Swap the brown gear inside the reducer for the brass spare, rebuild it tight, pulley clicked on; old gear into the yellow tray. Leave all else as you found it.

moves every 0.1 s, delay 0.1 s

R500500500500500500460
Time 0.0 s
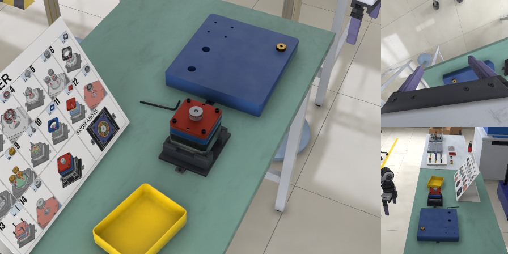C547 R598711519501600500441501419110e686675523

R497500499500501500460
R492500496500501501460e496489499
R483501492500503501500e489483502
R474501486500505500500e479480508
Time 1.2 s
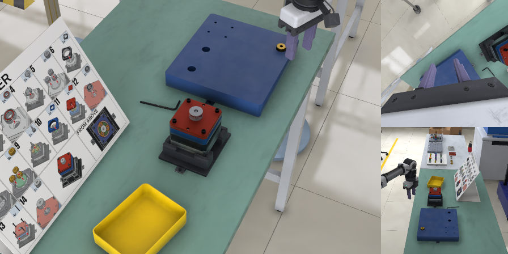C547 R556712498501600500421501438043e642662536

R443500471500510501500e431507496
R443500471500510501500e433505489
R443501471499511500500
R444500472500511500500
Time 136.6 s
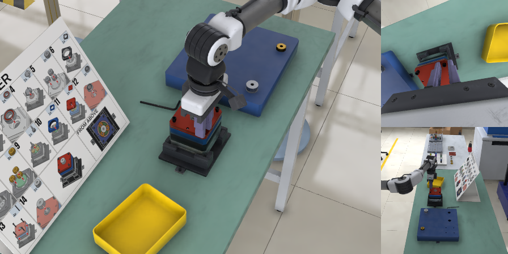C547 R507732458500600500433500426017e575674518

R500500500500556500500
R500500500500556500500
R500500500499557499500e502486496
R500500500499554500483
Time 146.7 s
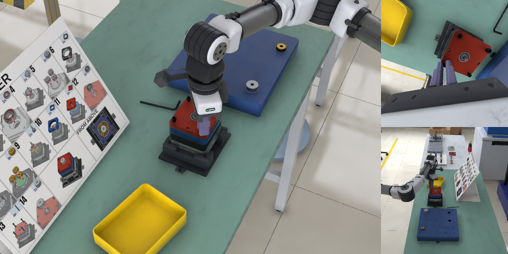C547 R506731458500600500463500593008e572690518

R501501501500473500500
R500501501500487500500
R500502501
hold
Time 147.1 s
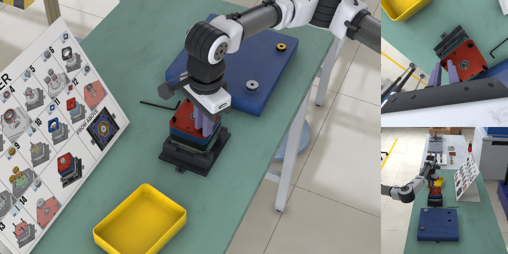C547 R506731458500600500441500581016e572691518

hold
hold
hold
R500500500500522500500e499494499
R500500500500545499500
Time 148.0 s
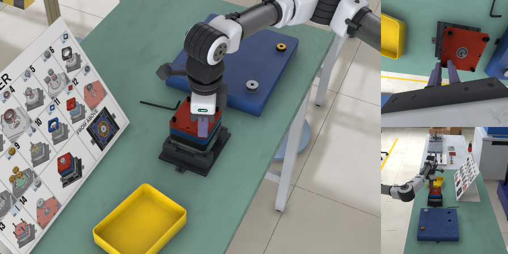C547 R506731458500600500528500596016e572689519

R500500500500557499500e501492500
R500500500500557499500
R500501500500557500500e501494500
R500500500500557500500
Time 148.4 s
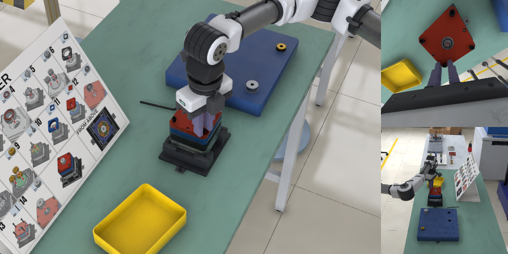C547 R506731458500600500589500545016e573686519

R501500500500557500500e501493500
R500500500500557499500
R500500500500557499500e502491500
R500500500500557500500
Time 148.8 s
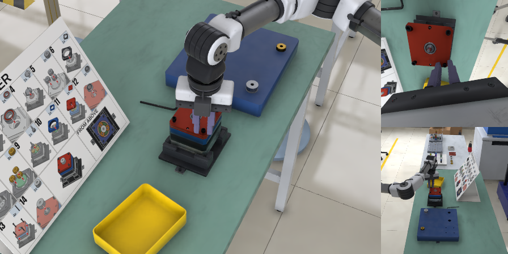C547 R506731458500600500594500466016e573684518

R500499500500557500500
R500499500499557500500e502491500
R500500500499557500500
R500500500500557500500
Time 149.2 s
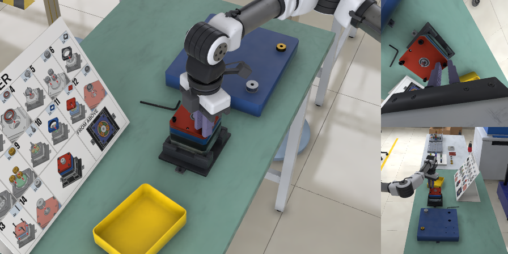C547 R506731458500600500549500413016e574681519

R500500499500557499500e501492499
R500500499500557499500
R500500500500557500500e503487499
R500500500500557500500
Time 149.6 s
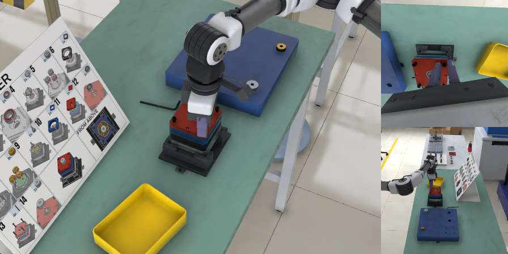C547 R507731458500600500470500405016e574678518

R500499500499557500500
R500500500499557500500e503489499
R500500500500557500500
R500500500500557500500e502487497
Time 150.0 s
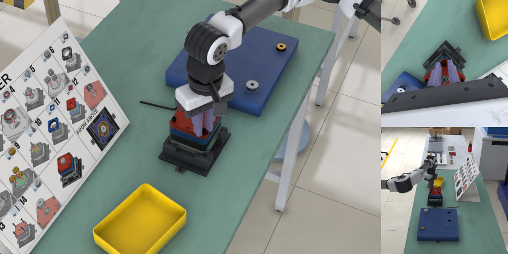C547 R507731458500600500410500457016e575674518

R499500500500557500500
R500500500499555500483e502486496
R500500500499542500500
R500500500500524500500
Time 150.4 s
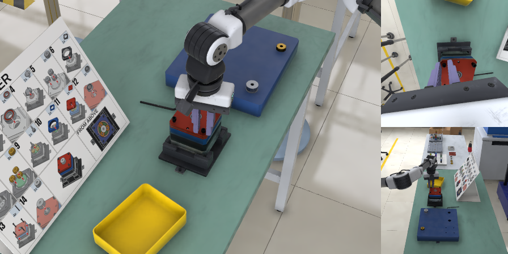C547 R507731458500600500408500538015e576667516

R500500500500491500500
R500500500500461500500e498509502
R500500500500446500500
R500500500500443500500e498512503
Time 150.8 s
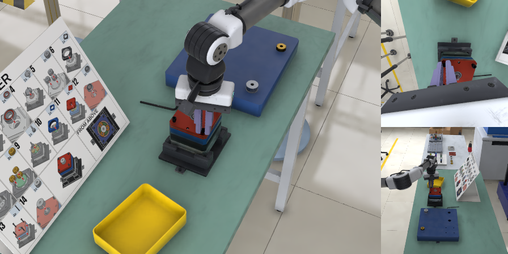C547 R507731458500600500400500500008e576670517

R500500500500443501500
R500500500500443501500e498511502
R500500500500443500500
R500500500500443500500e497511501
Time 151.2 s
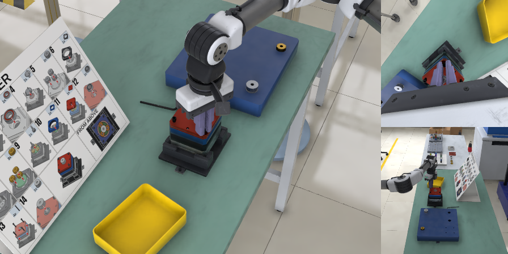C547 R507731458500600500431500427008e575675518

R500500500500443501500
R500500500500443501500e498509501
R500500500500442501500
R500500500500442500500e498508500
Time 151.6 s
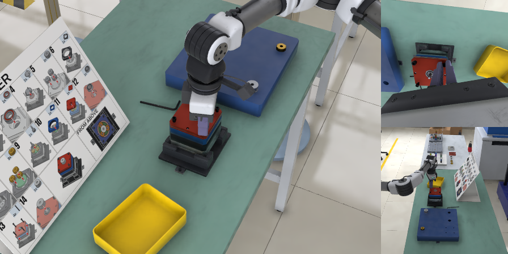C547 R507731458500600500496500400008e574678518

R500500500500443500500
R500500500500443501500e499508501
R500500500500443501500
R500500500500443501500e499505500
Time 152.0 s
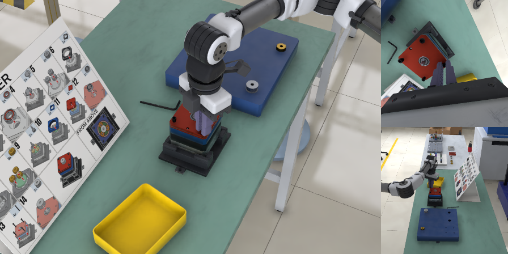C547 R507731458500600500570500429008e574682519

R500500500501443500500
R500500500501443501500e499505500
R500500500500443501500
R500500500500443501500e499505500
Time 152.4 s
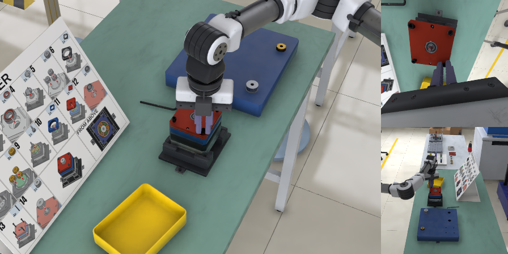C547 R507731458500600500599500513008e573686519

R500500500500443500500
R500500500500443500500e499506500
R500501500500443500500
R500501500500443501500e500503500
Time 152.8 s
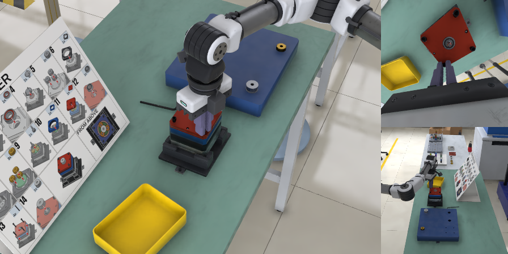C547 R506731458500600500559500581008e572688518

R500501500500443501500
R500501501500443500500e500503500
R500501501500443500500
R500501501500445500510e499505500
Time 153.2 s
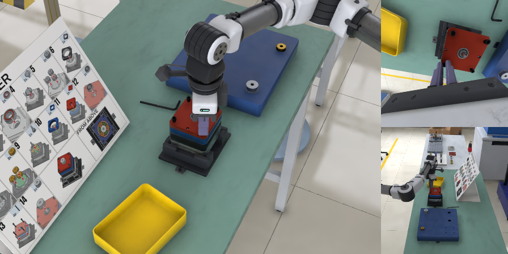C547 R506731458500600500481500598008e572690518

R500501500500457500509
R500501500500473500500
R500501501500487500500
hold
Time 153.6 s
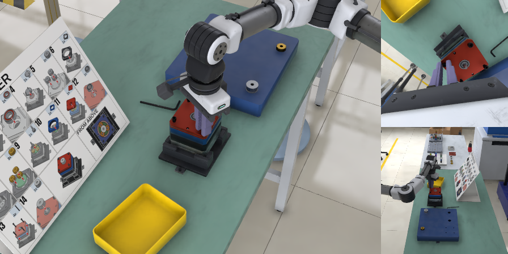C547 R506731458500600500441500581017e572691518

hold
hold
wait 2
R500500500500523500500e502494501
R500500500500545500500
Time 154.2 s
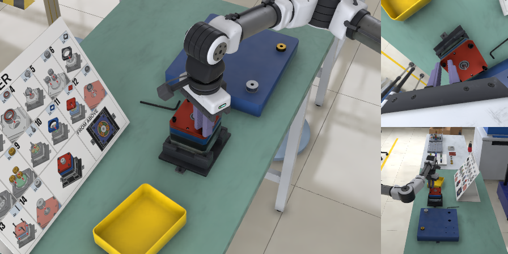C547 R506731458500600500442500582017e572691518

R500499500500556500500
R500499499500557500500e500496500
R500500499500557500500
R500500500500557500500e502493501
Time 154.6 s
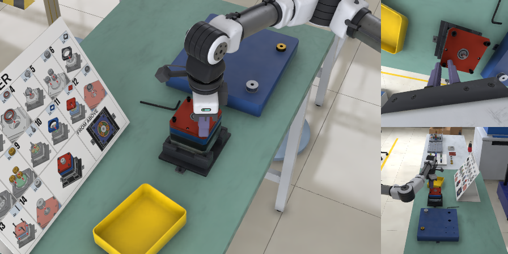C547 R506731458500600500518500598017e572689518

R500501500500557499500
R500500501500558499500e501493500
R500500500500557500500
R500499500500557500500e502494501
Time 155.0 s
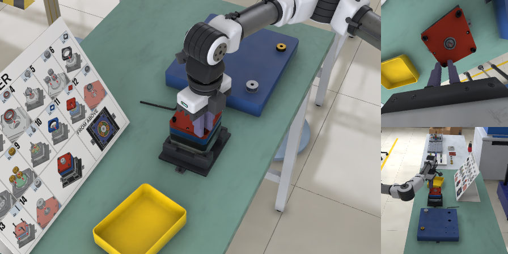C547 R506731458500600500578500563017e572687518

R500500500499557500500
R500500500500557500500e501494500
R500500500500557499500e502490500
R500499500500557499500
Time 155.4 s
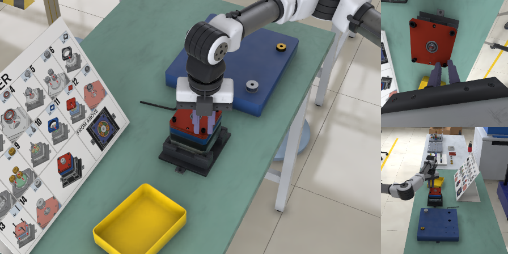C547 R507731458500600500599500486017e573685519

R500500500500558500500
R500500500500557500500e501494500
R500500500499557500500e502490500
R500500500499557500500
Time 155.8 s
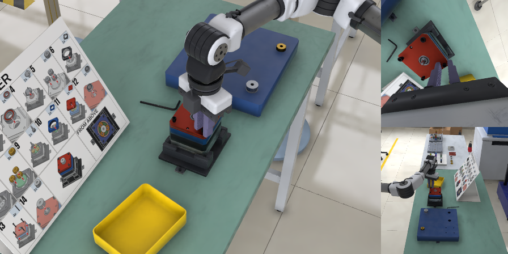C547 R507731458500600500557500418017e573682518

R500500500500557499500e502490499
R500500500500557499500
R500499500500557500500
R500500500500557500500e502490499
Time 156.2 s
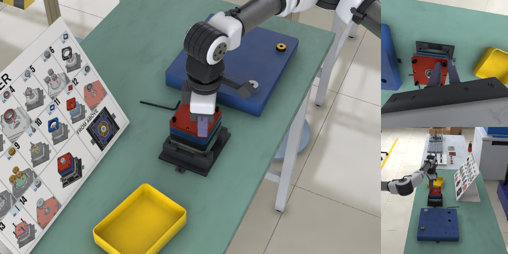C547 R507731458500600500480500402017e574678518

R500500500500557500500
R500500499499557500500e502488498
R500500500499557500500
R500499500500558500500e502487497
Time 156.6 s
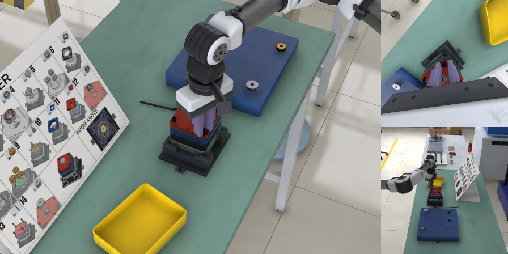C547 R507731458500600500415500448017e575674518

R500500500500558500500
R500500499500555500483e502486496
R500500500499542500500
R499500500500523500500
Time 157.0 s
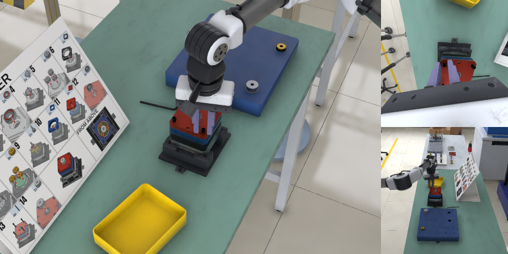C547 R507731458500600500406500534017e576668516

R500500500500490500500
R500500500500461500500e498508502
R500500500500446500500
R500500500500443500500e497512502
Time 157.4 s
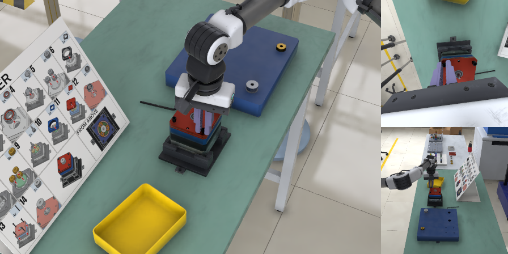C547 R507731458500600500402500521008e576669517

R500500500500443500500
R500500500500443500500e498511502
R500500500500443500500
R500500500500443501500e499509502
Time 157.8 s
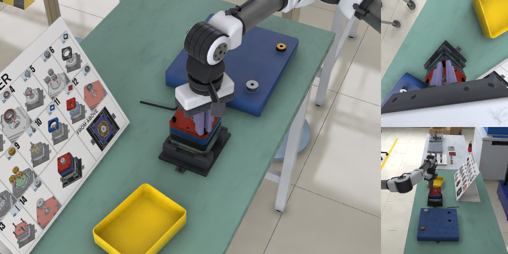C547 R507731458500600500418500443008e575674518

R500500500500443501500
R500500500500443501500e499508501
R500500500500443500500
R500500500500443500500e498508500
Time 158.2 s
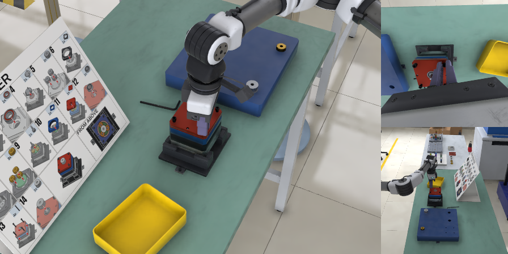C547 R507731458500600500485500401008e574678518

R500500500500443500500
R500500500500442501500e499508501
R500500500500442501500
R500500500500443501500e498508500
